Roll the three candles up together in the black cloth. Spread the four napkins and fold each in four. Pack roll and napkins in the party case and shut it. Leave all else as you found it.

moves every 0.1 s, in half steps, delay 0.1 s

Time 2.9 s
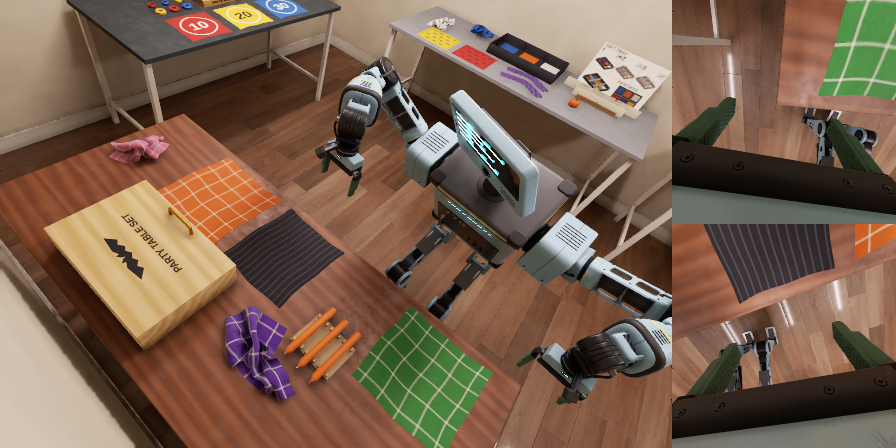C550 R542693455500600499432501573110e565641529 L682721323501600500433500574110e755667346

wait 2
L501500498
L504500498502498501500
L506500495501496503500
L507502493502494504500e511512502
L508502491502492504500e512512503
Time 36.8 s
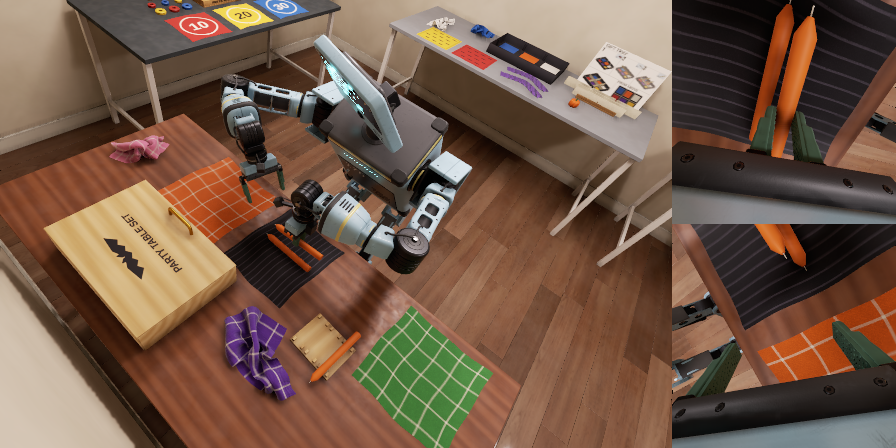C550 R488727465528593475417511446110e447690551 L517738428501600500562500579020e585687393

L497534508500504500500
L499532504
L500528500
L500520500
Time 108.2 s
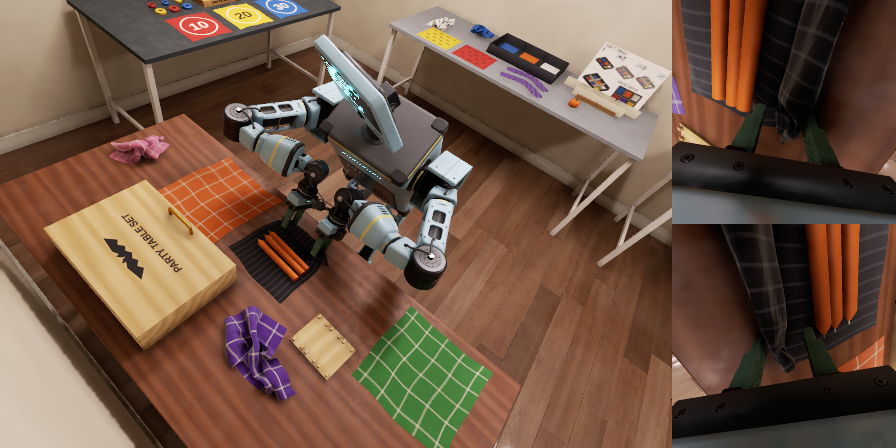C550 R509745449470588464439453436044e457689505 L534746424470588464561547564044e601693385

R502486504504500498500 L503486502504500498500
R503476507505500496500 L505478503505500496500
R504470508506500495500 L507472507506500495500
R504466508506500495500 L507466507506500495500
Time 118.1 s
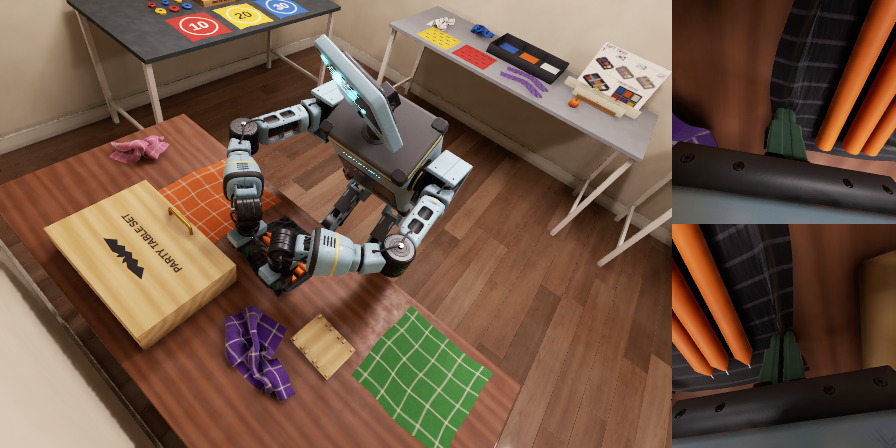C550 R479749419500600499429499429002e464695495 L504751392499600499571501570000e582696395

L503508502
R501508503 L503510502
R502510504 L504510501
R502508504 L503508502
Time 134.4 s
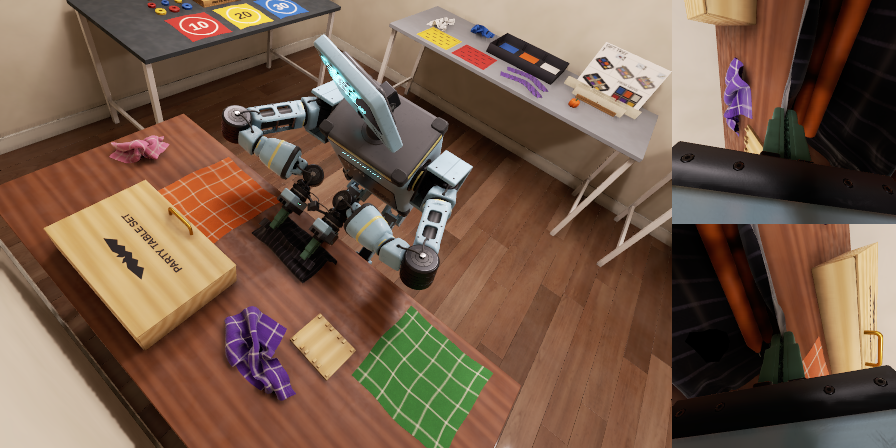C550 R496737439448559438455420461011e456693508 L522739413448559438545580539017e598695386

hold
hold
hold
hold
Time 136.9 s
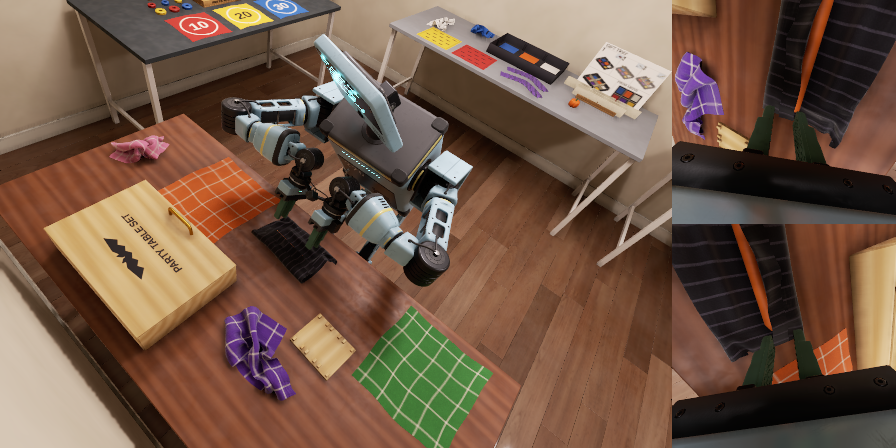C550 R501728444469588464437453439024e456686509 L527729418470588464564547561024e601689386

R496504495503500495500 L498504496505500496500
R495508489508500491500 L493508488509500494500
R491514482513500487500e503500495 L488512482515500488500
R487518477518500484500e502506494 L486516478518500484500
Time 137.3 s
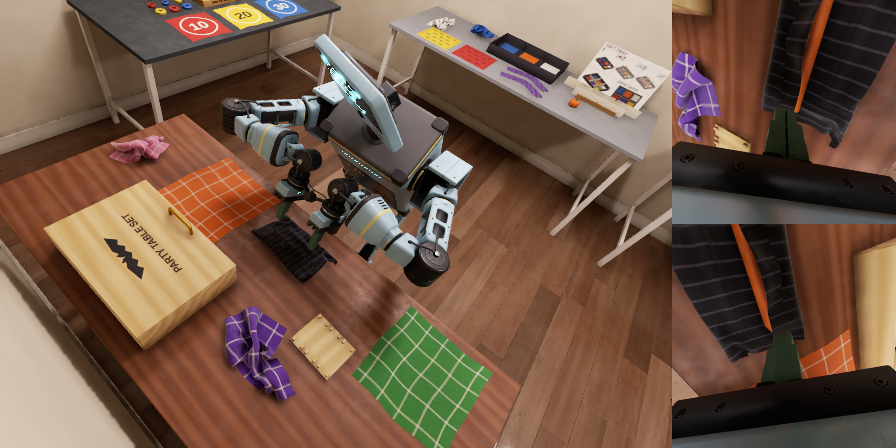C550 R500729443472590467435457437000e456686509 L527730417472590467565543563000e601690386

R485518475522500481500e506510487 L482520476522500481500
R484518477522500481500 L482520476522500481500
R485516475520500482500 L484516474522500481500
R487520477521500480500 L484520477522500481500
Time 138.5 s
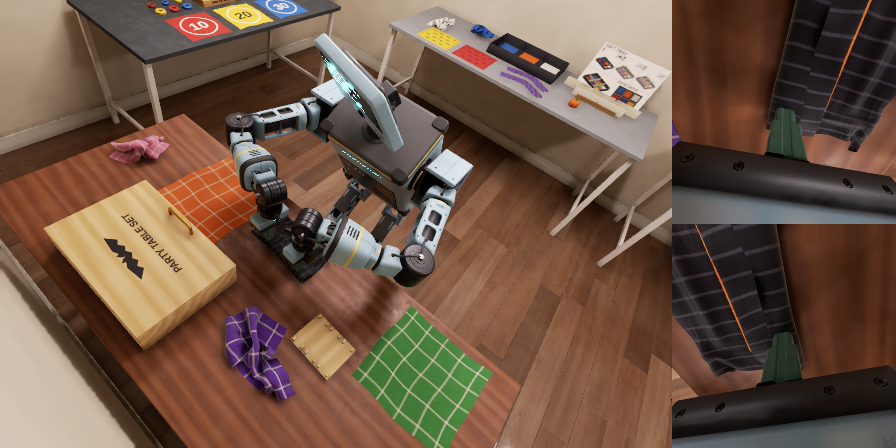C550 R494742431501600500429500429000e460694501 L519743405500600500571500570000e594697388

R498506499
L500502500
hold
hold
R500502500
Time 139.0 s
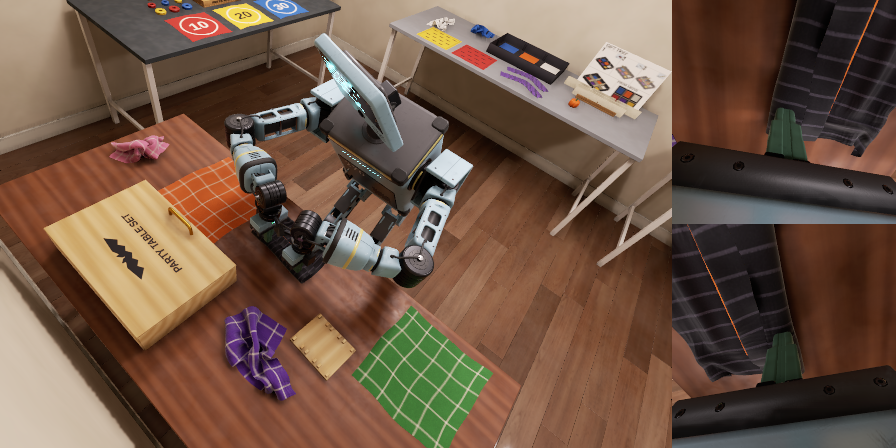C550 R493743431500600500429500429000e460695501 L519745405500600500571500570000e594698388

L500502500
R500504500 L500504500
hold
R502504504 L503504502
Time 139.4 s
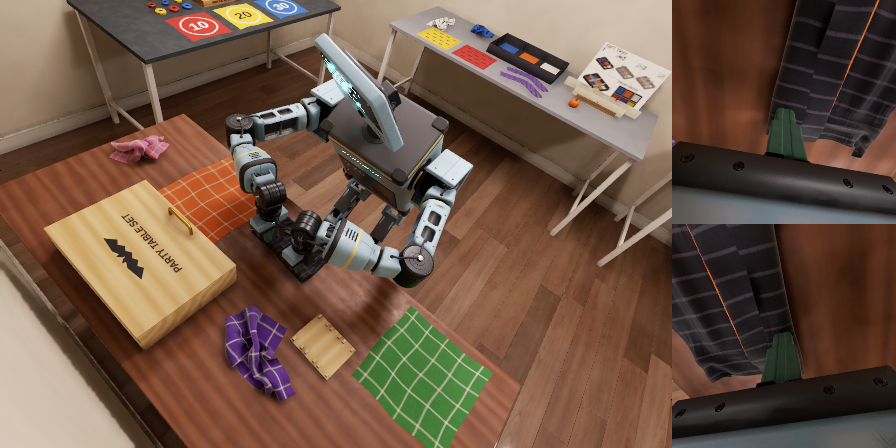C550 R493744431500600500429500429000e460696501 L519745405500600500571500570000e594698388

R509504508 L509504508
R511504512 L512504511
R513504513 L512504511
R514504512 L514504512
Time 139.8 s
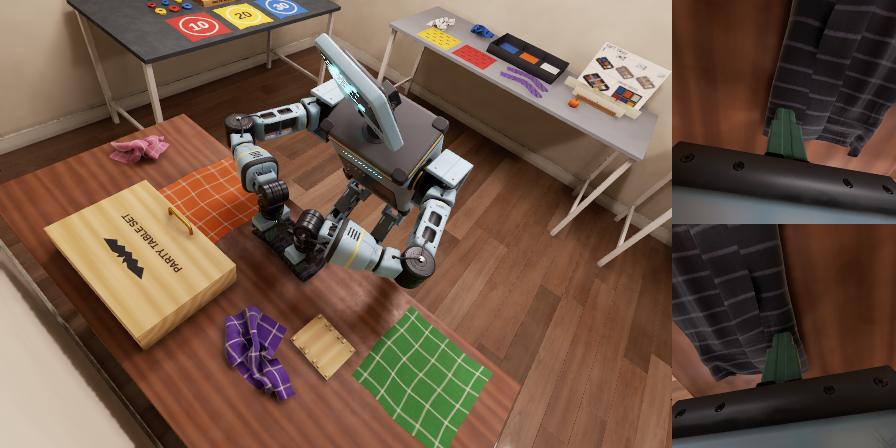C550 R496744433500600499429500429000e459696502 L521745407499600500571501570000e596699388

R514504512 L514504512
R513504513 L513504513
R513504513 L513504513
R513502513 L514504512
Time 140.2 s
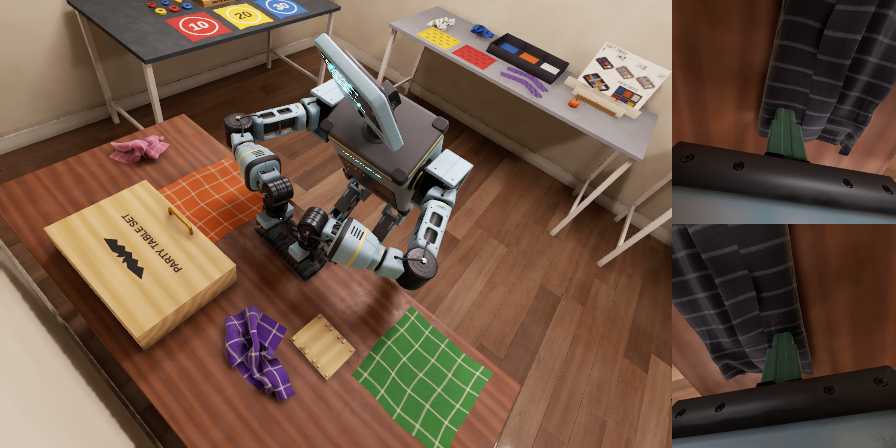C550 R498744436500600499429500429000e459696503 L524745410500600500571501570000e597699387

R513504513 L514504512
R513504513 L513504513
R511502512 L513504513
R511502512 L512504511
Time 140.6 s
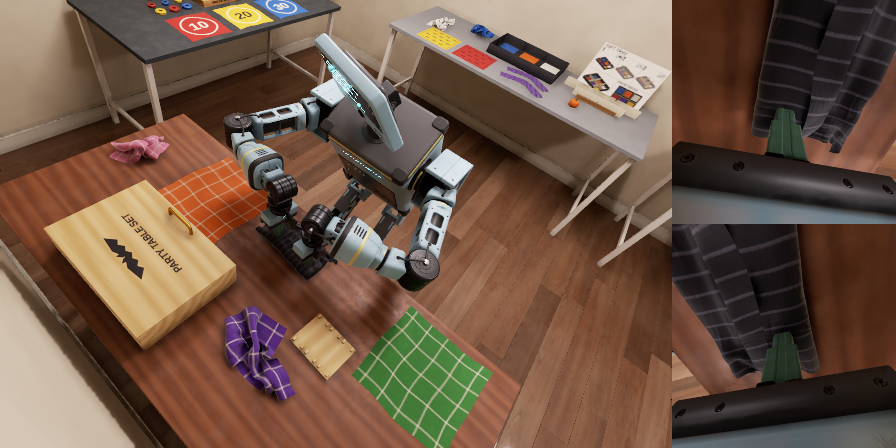C550 R501744438500600499429500429000e459696503 L526745413500600500571501570000e598699387

R514504512 L511504512
R514502512 L513504513
R513502513 L513504513
R513504513 L514502512
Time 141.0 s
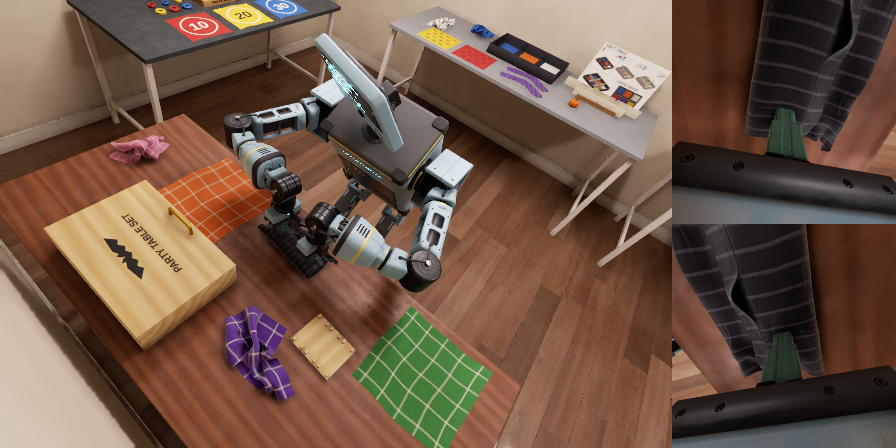C550 R503744441500600499429500429000e458697504 L529745415500600500571501570000e600700386

R514504512 L514502512
R510502510 L509504508
L504504505
hold
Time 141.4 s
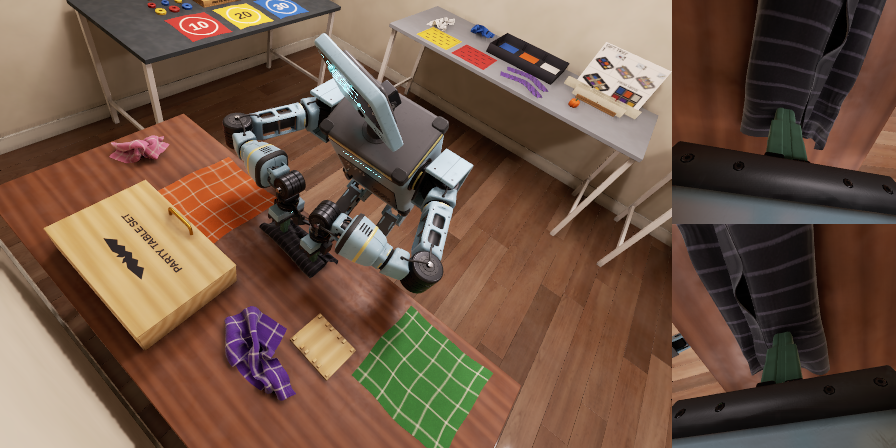C550 R506744443500600499429500430000e458697504 L531745417500600500571501570000e601700386

hold
hold
hold
R498502496 L497504498
R493504493 L493502493
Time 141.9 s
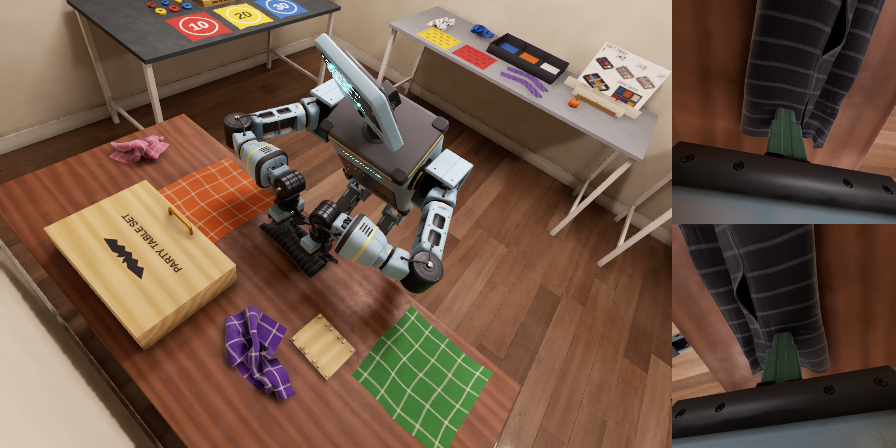C550 R506744443500600500429500430000e458697504 L531745417500600500571500570000e601700386

R490504490 L490502490
R489502488 L488502489
R489502488 L489502488
R488504489 L489502488
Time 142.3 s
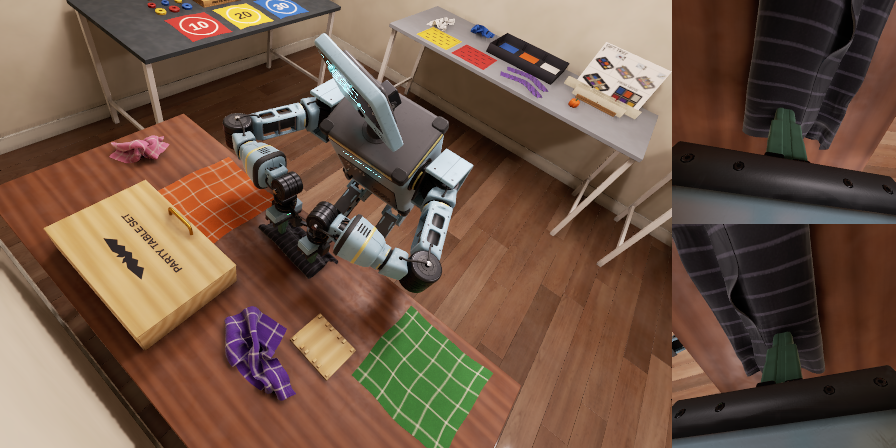C550 R504744441500600500429500430000e458697504 L529745415500600500571500570000e600700386

R488504489 L488502489
R489502488 L488502489
R491502492 L491502492
L495502494
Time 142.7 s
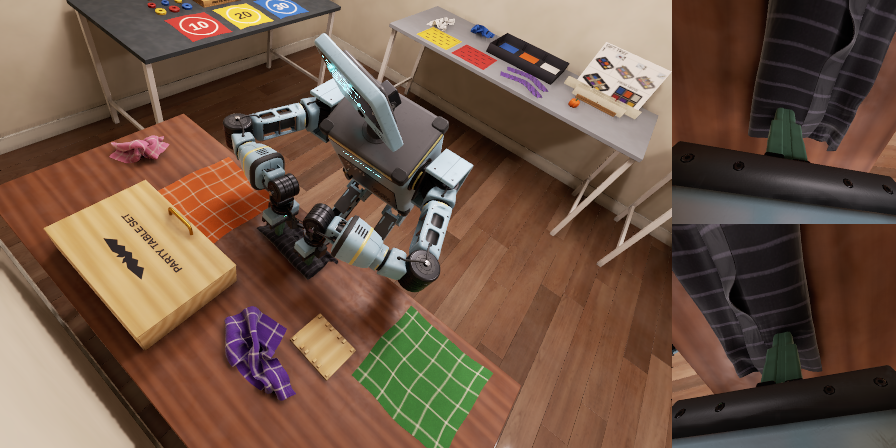C550 R501744439500600500429500429000e459697504 L527745413500600500571500570000e599700387

hold
hold
hold
hold
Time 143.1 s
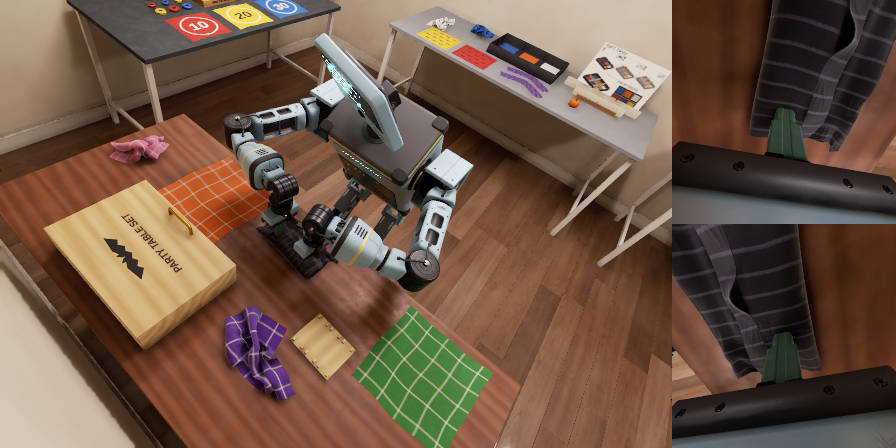C550 R501744439500600500429500429000e459697504 L527745413500600500571500570000e599700387

R498496499 L500496500
R498488499 L499488502
R500482500502502501500 L499480502
R500484500 L502480501
R500490500 L502490501
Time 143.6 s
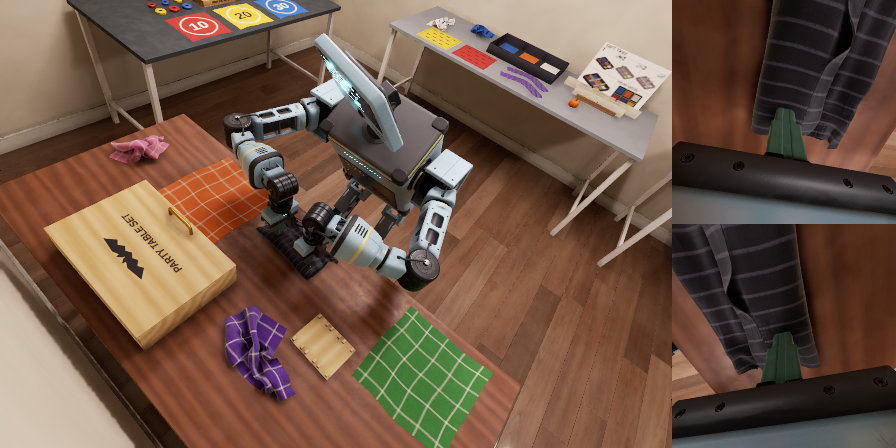C550 R501742439500600500429500430000e459696503 L526743413500600500571500570000e598699387

L500498500501500498500
hold
hold
R500498500500500500540 L499498502500500500540
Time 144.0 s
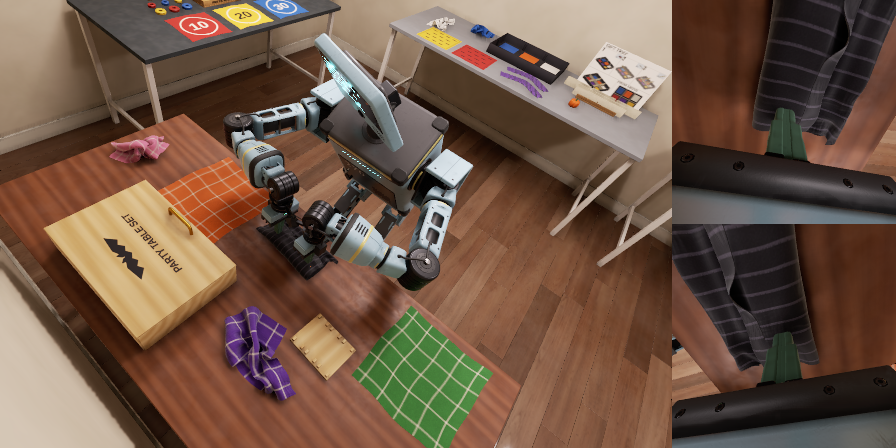C550 R501740439500600500429500430000e459695503 L527742413500600500571499570000e598698387

R499498502500500500540 L499498502499500502540
R498498503500498500540 L499498502499500502540
R499496504498498499540 L501498503500500500540
R501496503498500499540 L499496504500500500540
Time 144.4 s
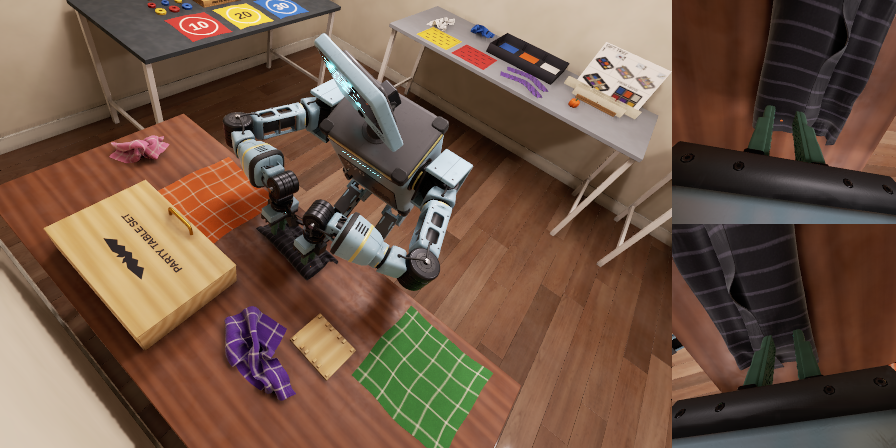C550 R501740439500600500429500429037e458695504 L526741413500600500571500570037e598698387

R501498503500500500540 L498496503500500500540
R501498503500500500537 L499498502500500500537
R500500500
hold
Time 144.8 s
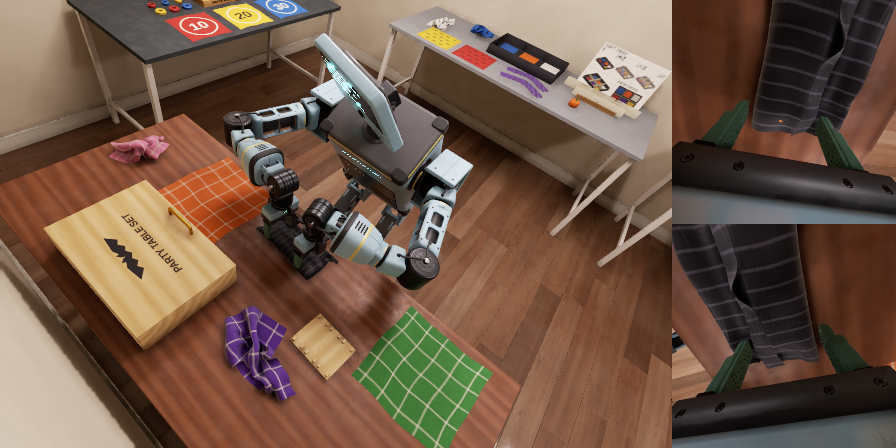C550 R501739440500600500429500430094e458695504 L526741414500600500571500570094e598698387

hold
R500504500 L500506500
R500510500 L500512500
R500518500 L501518498
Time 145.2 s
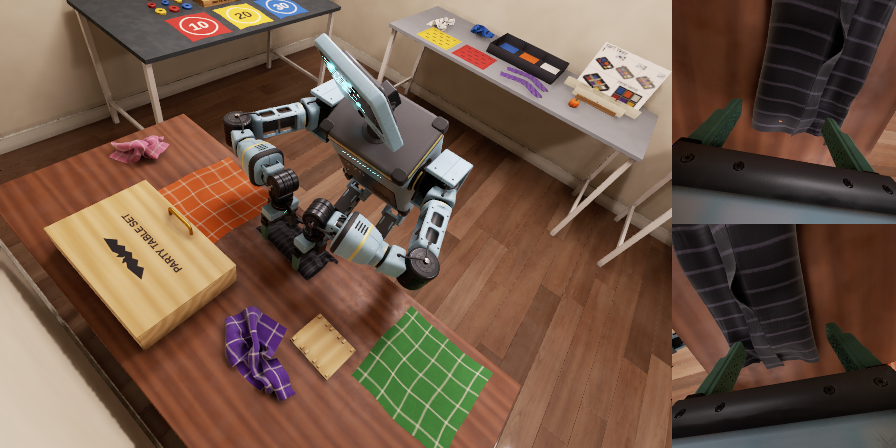C550 R501740440500600500429500430096e458696504 L526741414500600500571500570096e598699387

R502524501 L501522498
R501524503502500501500 L500526500
R501524503 L500524500
R500520500 L500518500
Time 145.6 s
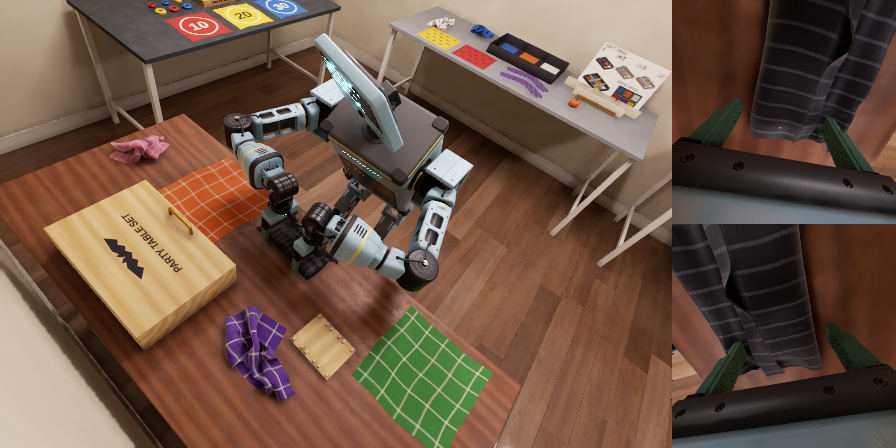C550 R501745440500600500429500430096e458698504 L526746414500600500571500570096e598701387

R500514500 L500514500
hold
R500502500
hold
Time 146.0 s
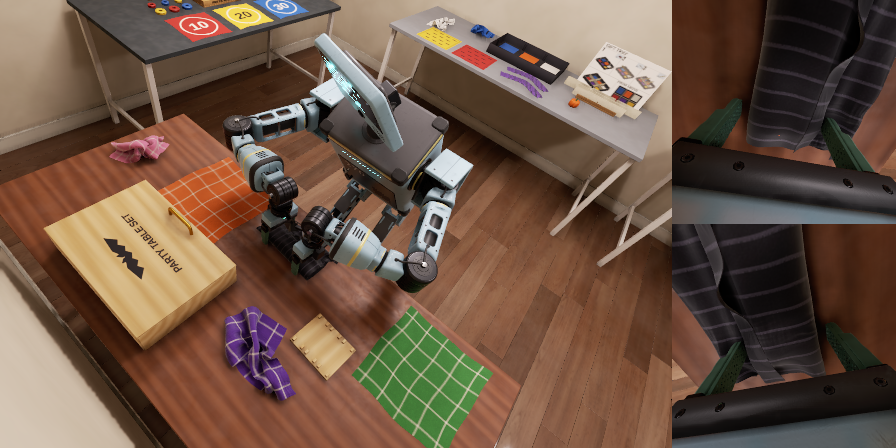C550 R501747440500600500429500430096e458699504 L526749414500600500571500570096e598702387

hold
R500500500500500500497 L500500500500500500497
hold
L500500500500500500497
R500500500500500500497
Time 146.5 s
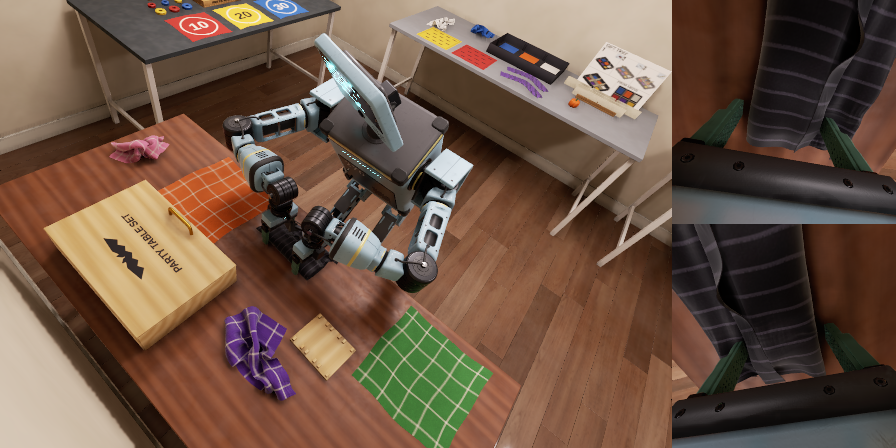C550 R501747440500600500429500430093e458699504 L526749414500600500571500570093e598702387

L500500500500500500497
R500500500500500500497
L500500500500500500497
R500500500500500500497
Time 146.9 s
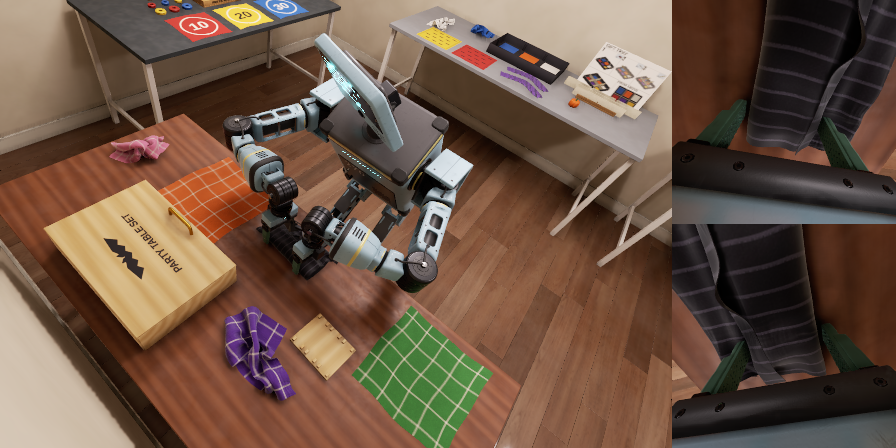C550 R501747440500600500429500430087e458699504 L526749414500600500571500570083e598702387

L500500500500500500497
R500500500500500500497
L500500500500500500497
R500500500500500500497
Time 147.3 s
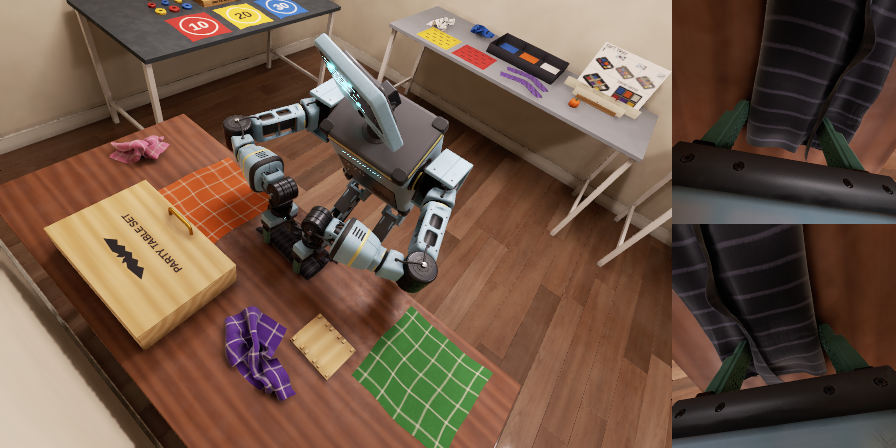C550 R501747440500600500429500430081e458699504 L526749414500600500571500570080e598702387

L500500500500500500497
R500500500500500500497
L500500500500500500497
R500500500500500500497
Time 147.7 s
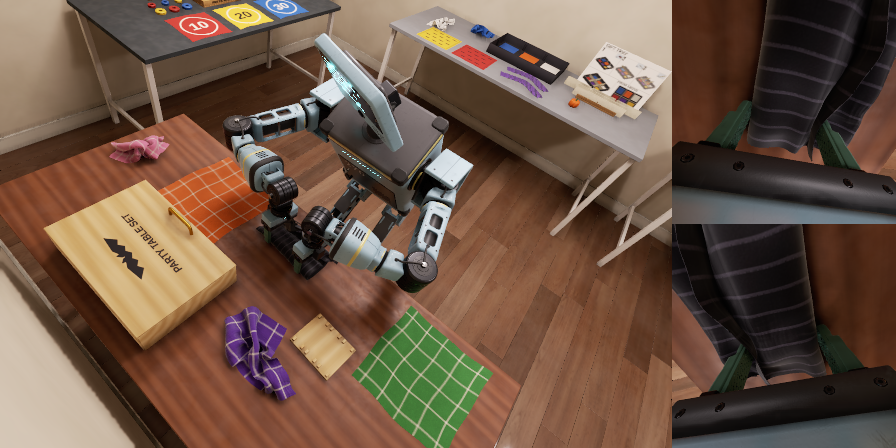C550 R501747440500600500429500430075e458699504 L526749414500600500571500570071e598702387

L500500500500500500497
R500500500500500500497
L500500500500500500497
R500500500500500500497
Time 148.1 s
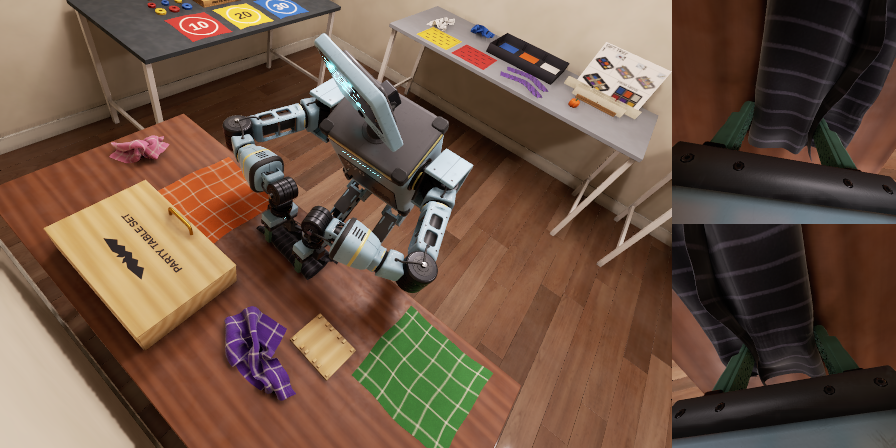C550 R501747440500600500429500430069e458699504 L526749414500600500571500570069e598702387

L500500500500500500497
R500500500500500500497
hold
hold
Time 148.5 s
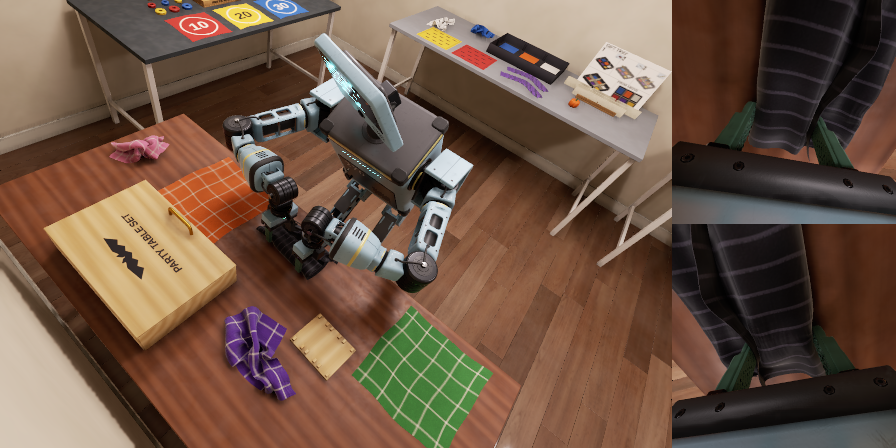C550 R501747440500600500429500430064e458699504 L526749414500600500571500570064e598702387

hold
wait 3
R498500496 L498500496
R493500493 L493500493
R489500488500498500500 L489500488500498500500
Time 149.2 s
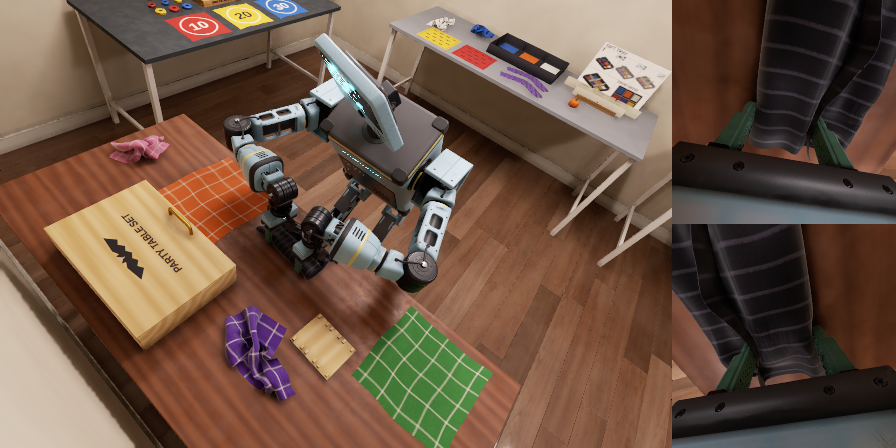C550 R500747439500600500429500430064e459699504 L526749413500600500571500570064e598702387

R484500482 L487500484
R480500477500498500500 L481500478500498500500
R477500473500498500500 L478500475500496500500
R474500470500496500500 L476500474
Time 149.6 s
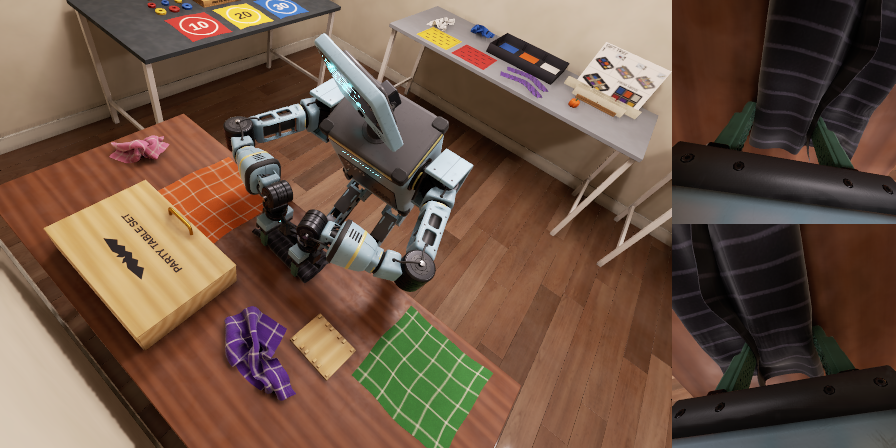C550 R496747434500600501430501428064e460699502 L522749409500600500570500572064e596702388

R474500470 L477500473500498500500
R474500470499498502500 L477500473500496500500
R474500470499496502500 L479500474
R474500470 L477500473499498502500
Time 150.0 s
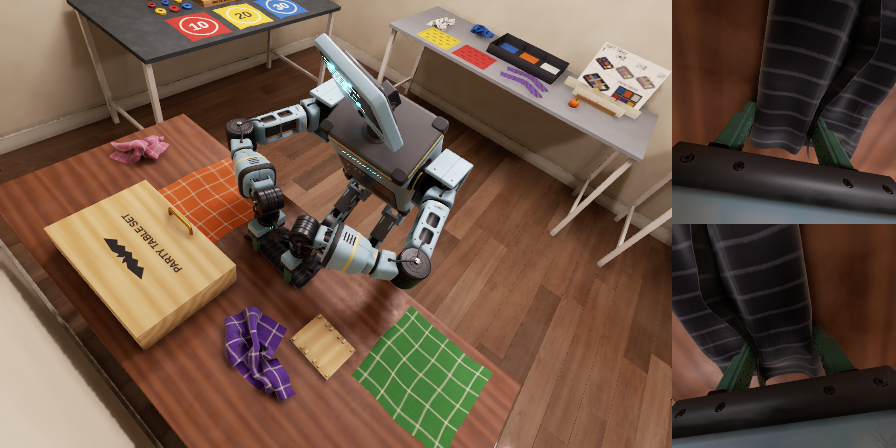C550 R491747428500600501432500427064e462699499 L517749403500600500568499573064e593701389

R476500472500498500500 L477500473499496502500
R474500470500498500500 L476500474
R474500470500496500500e509490487 L477500473500496500500
R474500470 L477500473e481490507
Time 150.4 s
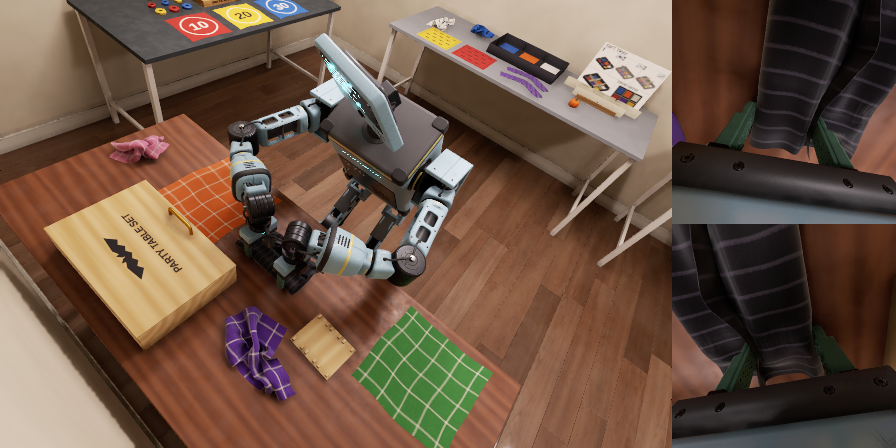C550 R485747422500600501434501425064e464698495 L512749397500600500566500575064e589701391

R475498473499498502500 L478500475500498500500
R478498475499498502500 L481498478499498502500
R482500480 L484500482499498502500
R488500485500498500500 L488500485
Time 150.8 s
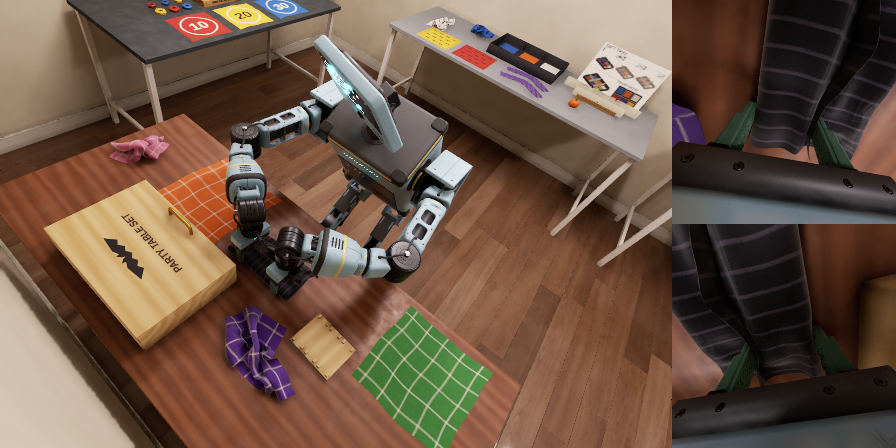C550 R481747416500600501435501424064e467697492 L508749392500600500565500576064e585700393

R491500489 L492500490500498500500
hold
hold
hold
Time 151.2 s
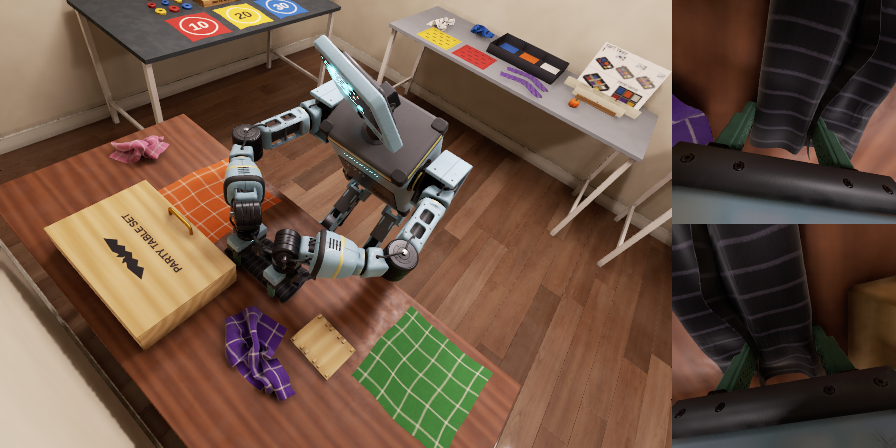C550 R480747415500600501435501424064e468697491 L507749391500600500565500576064e584699393

hold
hold
R500500500500500500514 L500500500500500500513
hold
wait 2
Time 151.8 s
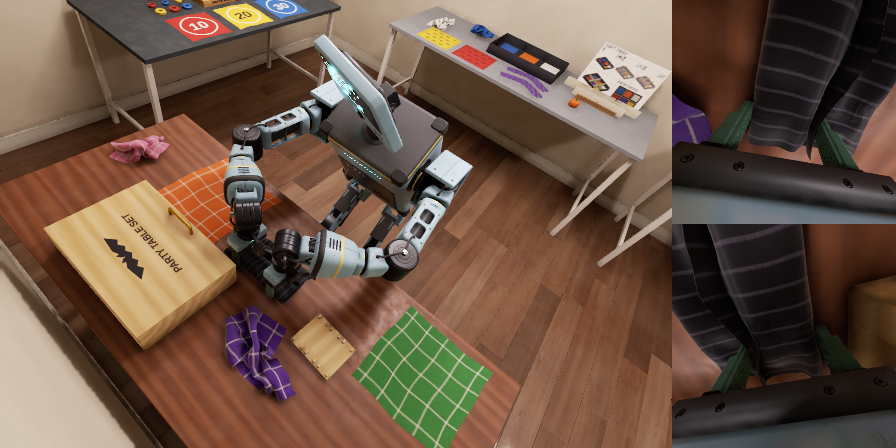C550 R480747415500600501435500424078e468697491 L507749391500600500565500576077e584699393

hold
hold
hold
R500494500 L500494500
R500488500 L500488500
